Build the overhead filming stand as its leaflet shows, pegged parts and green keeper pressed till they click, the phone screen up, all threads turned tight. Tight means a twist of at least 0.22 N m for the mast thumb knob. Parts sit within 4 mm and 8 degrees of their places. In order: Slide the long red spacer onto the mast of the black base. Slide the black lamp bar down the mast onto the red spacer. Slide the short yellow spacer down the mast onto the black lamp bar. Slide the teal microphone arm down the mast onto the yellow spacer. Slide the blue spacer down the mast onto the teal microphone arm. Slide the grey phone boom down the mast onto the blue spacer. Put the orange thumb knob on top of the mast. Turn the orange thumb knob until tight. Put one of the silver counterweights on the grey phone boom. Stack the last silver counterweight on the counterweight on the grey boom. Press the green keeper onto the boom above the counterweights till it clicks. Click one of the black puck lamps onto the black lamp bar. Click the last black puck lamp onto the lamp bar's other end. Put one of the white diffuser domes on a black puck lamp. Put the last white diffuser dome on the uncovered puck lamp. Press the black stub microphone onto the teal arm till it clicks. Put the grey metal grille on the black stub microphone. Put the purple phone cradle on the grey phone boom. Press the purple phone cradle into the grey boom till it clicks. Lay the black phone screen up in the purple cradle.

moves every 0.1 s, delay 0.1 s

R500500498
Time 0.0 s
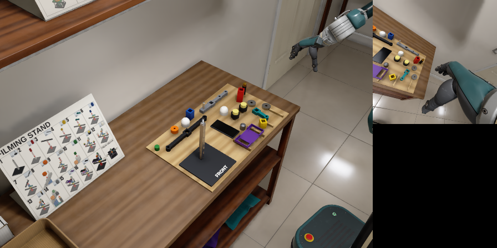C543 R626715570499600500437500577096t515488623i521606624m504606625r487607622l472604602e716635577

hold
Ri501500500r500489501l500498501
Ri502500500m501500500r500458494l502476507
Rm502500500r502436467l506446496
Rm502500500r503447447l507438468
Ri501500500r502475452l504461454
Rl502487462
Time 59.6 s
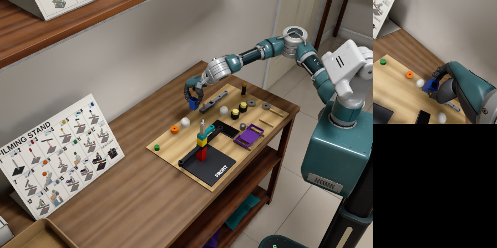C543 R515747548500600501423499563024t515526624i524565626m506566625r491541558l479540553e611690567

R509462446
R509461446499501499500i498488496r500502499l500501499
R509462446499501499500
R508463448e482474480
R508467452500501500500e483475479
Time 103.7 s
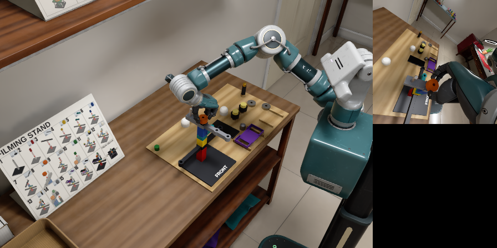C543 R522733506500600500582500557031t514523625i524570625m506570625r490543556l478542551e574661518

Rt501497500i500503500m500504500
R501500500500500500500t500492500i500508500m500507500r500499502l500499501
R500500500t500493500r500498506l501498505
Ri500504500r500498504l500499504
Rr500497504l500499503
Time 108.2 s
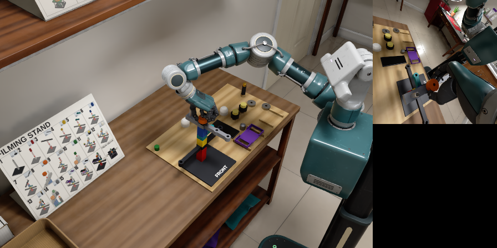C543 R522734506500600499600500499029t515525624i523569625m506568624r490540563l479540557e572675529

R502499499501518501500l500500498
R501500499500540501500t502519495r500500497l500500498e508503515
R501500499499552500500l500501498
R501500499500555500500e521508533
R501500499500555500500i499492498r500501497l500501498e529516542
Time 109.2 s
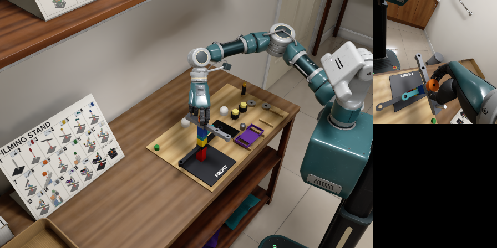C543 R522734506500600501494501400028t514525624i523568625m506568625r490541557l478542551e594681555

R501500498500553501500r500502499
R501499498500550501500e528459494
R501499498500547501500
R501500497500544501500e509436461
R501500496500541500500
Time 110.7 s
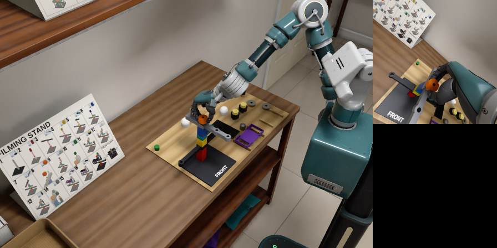C543 R522733506500600500426500567028t516525624i523569625m506568625r490543556l478542550e603637523

R499499497501555500500e458537507
R500499498500555500500e458543508
R500499498500555500500e463537499
R500499498500555500500
R500499498501554500500t503517496m499493497e476515478
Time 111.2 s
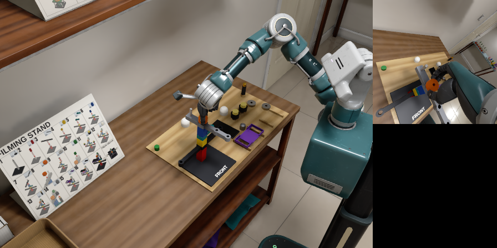C543 R522734506499600500519500598028t516525624i523569625m506568625r490543556l478542550e583655526

R500499498500548499500t501507498i500496499m500497499
R500499498500540500500t500499500i500501500m501500500
R501500498500536500500m500501500e489507488
R501499498500527500500t500498500i500501500m500501500e494495480
R500499498500512500500t501498500i500502500m500502500
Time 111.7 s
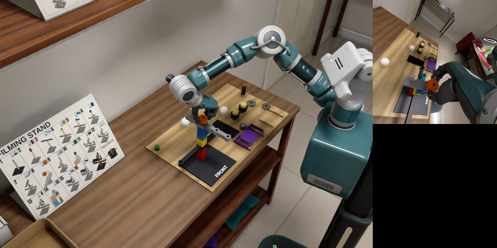C543 R522734506500600501584500555032t515523624i524570625m506569625r490543556l478542550e574661518

R500499499500503500500t501496500i500504500m500504500
Rt500493500i500508500m500508500r500498504l500498504
Ri500506500m500507500r500499503l501497504
Rm500504500r500498507l500499504
R501499499500496500500r500499504l500500502
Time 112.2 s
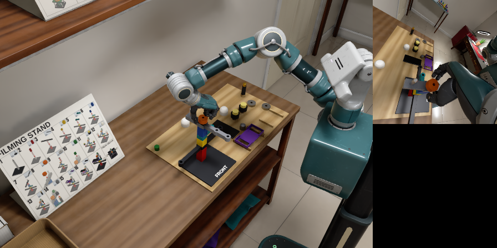C543 R522734506500600501587500549045t515517624i524577625m506577625r490542558l478540553e574660515

R501499499500477500500r500500504l500500502e503503513
R501498499499457500500r500500502e509500520
R501498500499447500500r500500502l500500502
R501497499500445500500r500500502
R501497498500446500500r500500502l500500502
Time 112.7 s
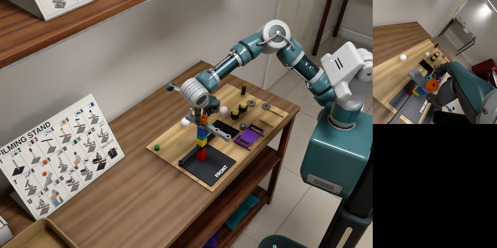C543 R522733506500600499540501592048t515515624i524578625m506578625r490541564l478540557e578658521

R500498499500446500500e526489525
R500498500500446501500r500499501
R501497499500446501500l501500501
R501497499500446500500e534505538
R501498499501446500500
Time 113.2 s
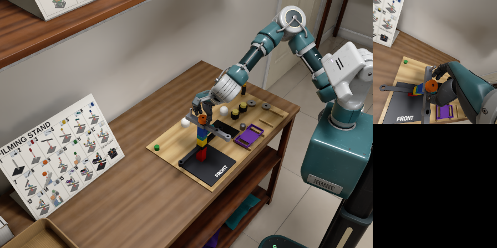C543 R522732506500600500451500587048t515515624i524578625m506578625r490541566l478540558e592654536

R500498498500446500500l500499501e534519540
R500499499500447500500
R500499500500452501500e527525531
R500500500499457500500
R500500499499460500500
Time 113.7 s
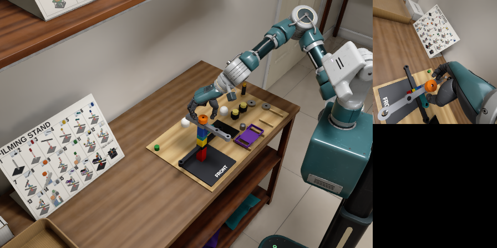C543 R523731506500600501400499506048t515515624i524578625m506578625r490540566l478539560e609663556

R500500499500461500500e503540520
R500500499500461500500e495551518
R500501500500458500500e487559513
R500501500500454500500e478555504
R501501500500450500500
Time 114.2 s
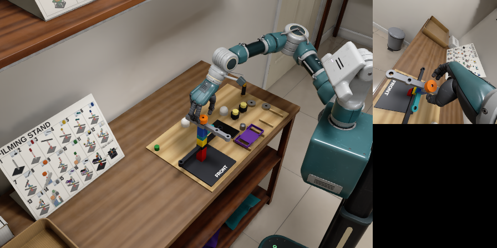C543 R522731506499600501429500430048t515515624i524578625m506578625r490540566l478539560e609686565

R501501498500447500500
R500502497501446500500
R500502498501445500500e458505473
R500502498501445500500e459495469
R501501498501445500500
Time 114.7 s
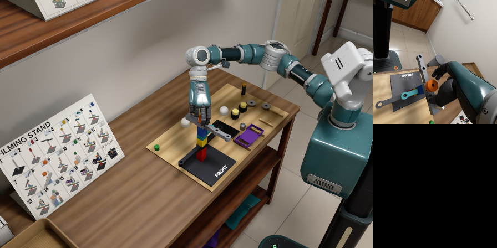C543 R522732506499600500520500402048t515515624i524578625m506578625r490540566l478539560e591699557

R501501498501446500500e463490464
R500502499501449500500e470477465
R500501499502451500500t500503500i500497500m500497500e479457464
R501500499502450501500t500508500i500492500m500491500e483446460
R501500499501451501500t500512500i500488500m500488500e489452461
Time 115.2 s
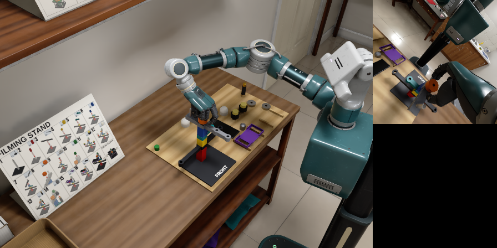C543 R522734506499600499592500462045t515516624i524577625m506576625r490540566l478539560e575688539

R500500500501468500500t500511500i500489500m500490500e493473474
R500500500t500499500i500495500
R500500500500498500500t499504499m500497499
Rt500518495i498491497m499491496r500500498l501501498
R500500499t502532489i498486495m499485493r500500497
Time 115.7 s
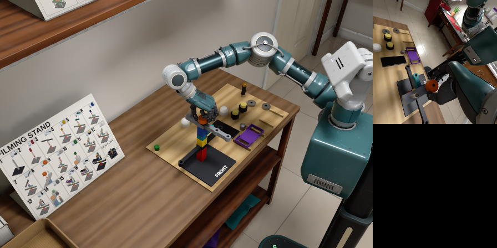C543 R522733506500600500600500499030t515522624i524568626m506568626r490540566l478539560e572675529

Rt503534487i498483494m499483492l501500497
R501500499500503500500t503534487i498482494m500482492r500500497l501500497
R501500499500520500500r500500497
R501500499500541500500r500500497l500500498e509503515
R501500499500552501500r500500497l500500498e516506527
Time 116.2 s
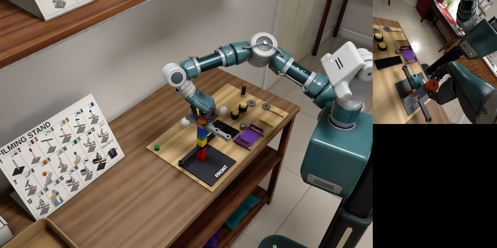C543 R522734506500600500598500478027t515525624i525567625m506567625r490540561l479540555e573676530

R501500499500555501500
R501500499500555500500t505532488i497484495m499483493r500501497l500501498e529515541
R501500499500555500500t506531489i497485495l500501498e534523544
R500500499499555500500t506530490i497486496m500484494
R500499499500555501500t506528490m500485494r499501498l500501498
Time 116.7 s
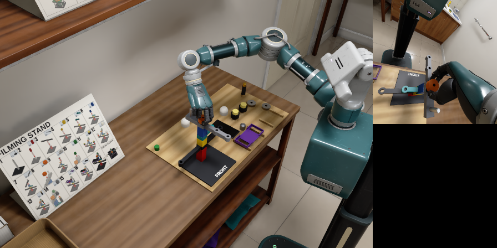C543 R522734506500600501532501405027t514525624i524566625m505567625r490541558l479540552e586681549

R501499499500555501500t505528491e543486524
R501500499500555501500t505527491l500501499
R501500498500553501500t504526491m500485494r500502499e535468505
R501499498500549501500i498486496
R501500498500546501500t504527491e518447478
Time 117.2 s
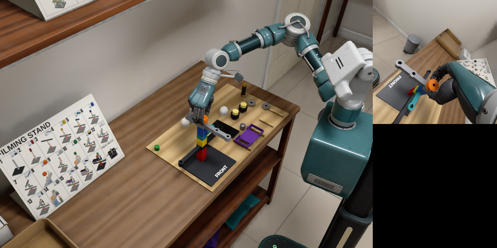C543 R522734506500600501445500417027t515525624i524567625m506567625r490542556l478542551e607673559

R501500497501544500500t505529490i497484495m500484494
R501500496501541500500t505531489e499428436
R501500498501534500500t506530489m499483493e495441433
R501500499501527500500e495466453
R501500499501524500500i498485495e495483472
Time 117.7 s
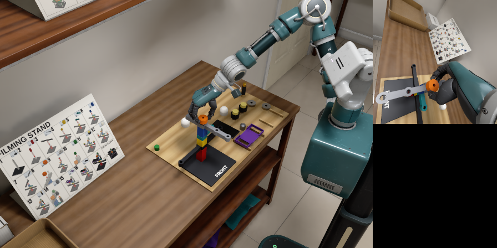C543 R522733506500600500401500484027t514525624i524566625m506567625r490543556l478542551e611641536

R501500499501523500500e495489477
R501500498501527500500e493492479
R501500497501535500500e488498486
R501500497501543500500e481506494
R501500498501549500500e473514500
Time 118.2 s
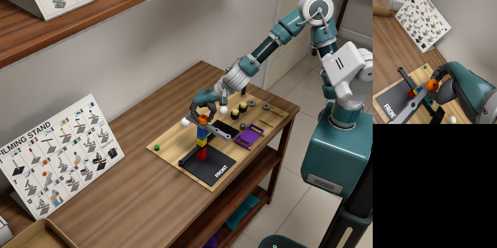C543 R522734506500600499408500539027t515525624i524567625m505567625r490543556l478542551e607635524

R500499497501552500500e465523503
R500499497501554500500e460531506
R500499497501555500500e457539507
R500499497501555500500e458543507
R500499498500555499500
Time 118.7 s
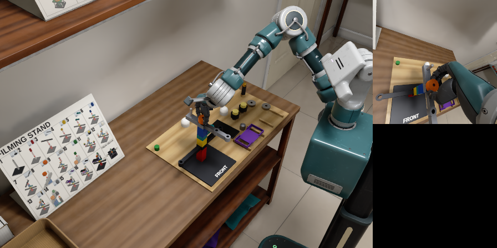C543 R522734506499600500472500596027t515525624i524567625m505567625r490543556l478542551e590648526

R501499498500555499500
R501499497501554500500e478515479
R500499497500547500500
R500499497500539500500
R501499497500534499500t507529491m500484494e490503485
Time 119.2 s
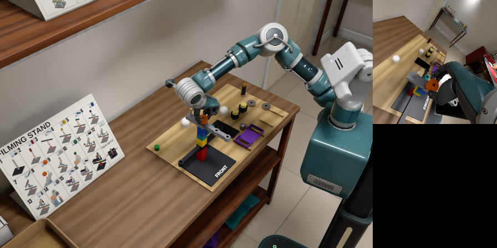C543 R522734506499600500570500572027t514525624i525567625m506567625r490543556l478542551e576660520

R501499497500524499500e495494480
R501499497500511500500
Rt507526492m499485494
Rt507524492i496486496m499486494
Rt507521494i497488497m499488496
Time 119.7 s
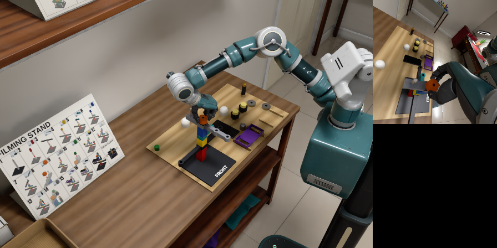C543 R522734506500600501587500549027t514525624i525566625m506567626r490543556l478542551e574660515

Rt503510498i499495499m500494498
Rt499500500i501500500m501500500
Rt500499500i500501500m501501500
Rt500498500i500501500m500502500
Rt500498500i500502500m500502500
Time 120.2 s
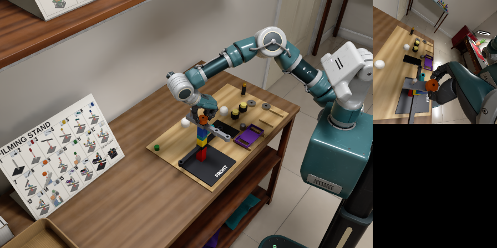C543 R522734506500600501587500549031t514523624i525569626m507570626r490543556l478542551e574660515

Rt500496500i500503500m500503500
Rt500492499i499509499m500508499r500498504l500498504
Rt501493500i498510499l500499503
Rt501496500i499506500r500498507l501498506
R500500500500499500500i499501500r500500504
R501500500500485500500r500500503l500500503e501503508
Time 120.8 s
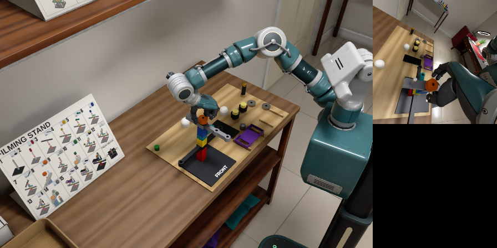C543 R522734505500600501587500549048t515515624i524579625m507578625r490541560l478540554e574660515

R501499499500467500500t500501500r500500502l500500502e505504518
R501499499500456500500r500500502l500500502
R501499500500453500500r500500502
R501499499500453500500r500500502
R501499499500453500500e520488518
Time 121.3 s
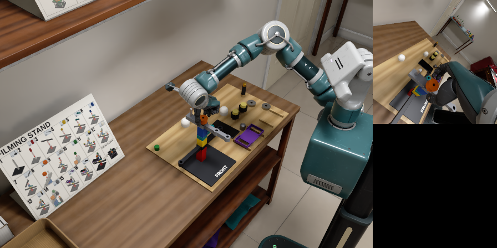C543 R522734506500600500544500590047t515516624i524578625m507578625r490541564l478539559e578658522

R500499499500453500500r500499501
R500499498500453500500t500501500i500499500m500499500e522505535
R500500499500453500500t500507500i500494500m500494500
R501500500500454500500t500512500i500488500m500488500
R501499498500467501500t500512500i500488500m500488500
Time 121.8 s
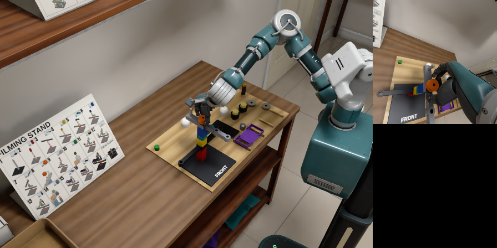C543 R522733506500600500457500590044t515517624i524576625m507577625r490540566l478539559e590657537

R501499498500486501500t500506499i500497500m500497500
Rt501520494i499493498m499493497r500501498l501500498
Rt502535486i498485495m499486493r500500497
Rt503541481i498480493m499482491l501500497
Rt503539482r500500497
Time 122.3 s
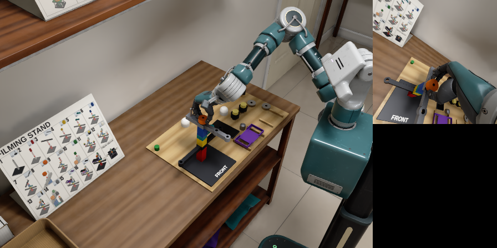C543 R522733506499600500433499574028t516526624i524569625m506569625r490541564l479539558e595659543

R500499499t503541481i497478492m499479491r500500497l500500498
R500499499500507500500r500500497l500500498e496497494
R500499499500515500500t503540482r500500497l500501498
R500499499500520499500t504538483i498480493m501480492l501501498
R501500500500522500500t505537484i498482494m501481492r500501497l500501498
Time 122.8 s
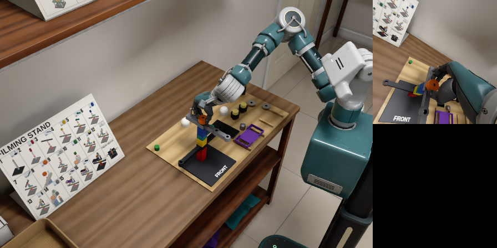C543 R522733505499600500441500581027t514527624i523568625m505569625r490540560l479540554e593658541

R502500500500522500500t507535486i498483495m501481493l500501498e487498484
R502500500500522500500t509533487i497485496m499482493
R502500500501522499500t511531488i497486496r499501498l500501499
R502500500500522499500t512530489i496487496m498483493l500501499
R502500500500518500500t512528490i496488496m498484494
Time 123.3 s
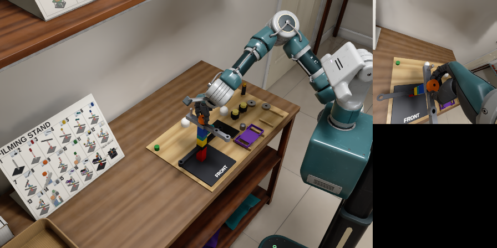C543 R522733506499600500477500597026t509527624i525566625m507570625r490541557l478541552e586657533

R503500500500512500500t512526491i497489496r500502499
R503500499500509499500m499485495
R502500500500508499500t512526491
R502500500500508500500t511527490i497487496
R502500500500508500500t512530489i496486496m500484494
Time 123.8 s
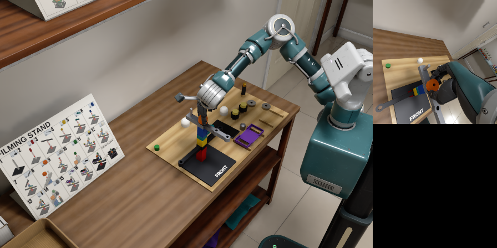C543 R522733506500600500498500600026t512527624i525567625m506569625r490543556l478542551e583658530

R502500500500508500500t512531489i496485496
R502500499500508500500t512531488i496485495
R502500499500508499500
R502500500500508499500
R502500499500508500500
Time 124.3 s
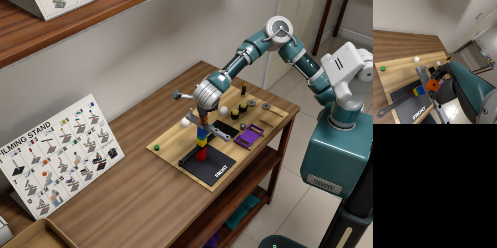C543 R522733506500600500513500599027t513526624i524567625m506569625r490543556l478542551e581659528

R502500499500508500500e496500495
R502500499500508500500
R502500499500508500500
R502500499500509499500
R502500499500509499500t513531488
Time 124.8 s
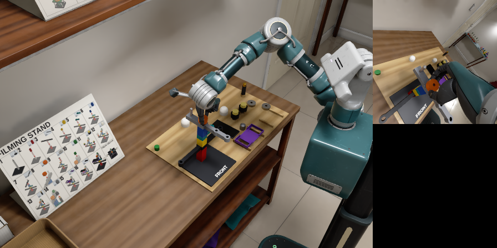C543 R522733506499600500526500597027t513526624i524567625m506569625r490543556l478542551e580659526

R502500499500508500500
R502500499500508500500
R502500499500512500500
R502500499500518500500
R502500499500522500500
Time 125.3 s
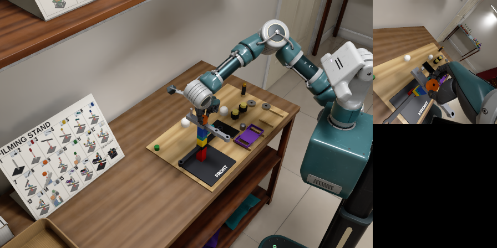C543 R522733506500600500539500592027t513526624i524567625m506569625r490543556l478542551e578661525

R502500499499523500500
R502500499499519500500
R502500499500513499500
R502500498500509499500t514532488i496484495e497501494
R501499499500499500500e500501500
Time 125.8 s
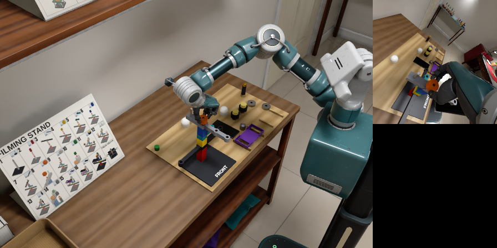C543 R522734506500600500569500573027t513526624i524567625m506569625r490543556l478542551e575664523

hold
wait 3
Rt510525492i498488497m500488496
Rt503509498i499496499m500496499
Rt500499500i500501500m500501500e500497496
Rt500499500m500501500
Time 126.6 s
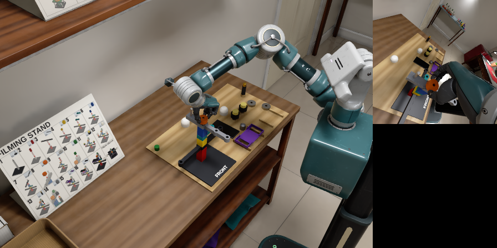C543 R522733506500600500567500574028t515525624i524567625m506569625r490543556l478542551e575664523

Rt501499500i500502500m500502500
Rt501499500i500502500m500502500
Rt501494500i500506500m500505500r500499501l500499501
Rt501489500i500510500m500509500r500499502l500500503
Rt501492500i500507500m500506500r500498506l500499504
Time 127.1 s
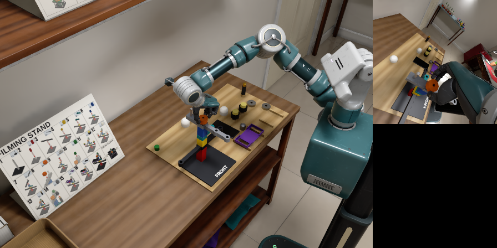C543 R522733506500600500568500573038t515520624i524573625m506573625r490543556l478542551e575663522

Rt500496500r500499504l501498506
Rt500501500r500497504
Rt500501500r500499505l500499502
Rl500500502
hold
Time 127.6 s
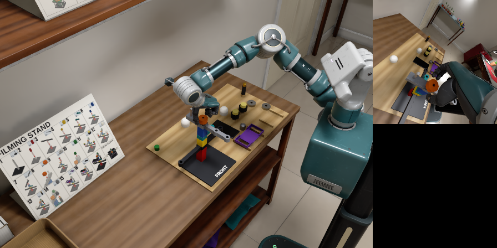C543 R522733506500600500568500573048t515515624i524578625m506578625r490540563l478540558e575663522

hold
R503484500500499500500r500500501
R507471504t500497500i500503500m500503500l501499501e512482500
R520474518500496501500t500495500i500505500m500505500e524477512
R532488532500493500500e534482529
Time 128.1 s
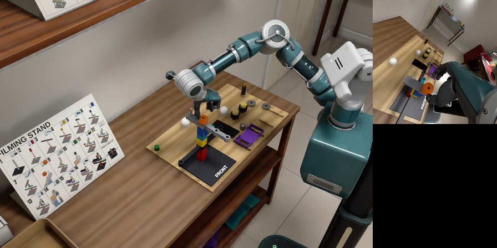C543 R524726508499600500567501575051t515514624i524579625m506580625r490540566l479539559e578659522

R539508540500491500500e535492538
R540524541500491500500
R539531539500491500500
R539532538501491499500
R540532538501491499500
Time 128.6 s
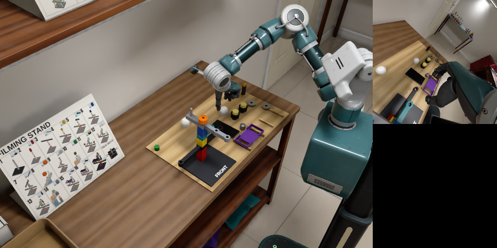C543 R543733528499600499555501584058t515510624i524583625m506583625r490540566l479539560e597655542

R540532538500491500500e538512531
R540531539500491500500e542523535
R539531538501491500500e547538540
R539532539501492500500e554551539
R539532539500492500500e560555532
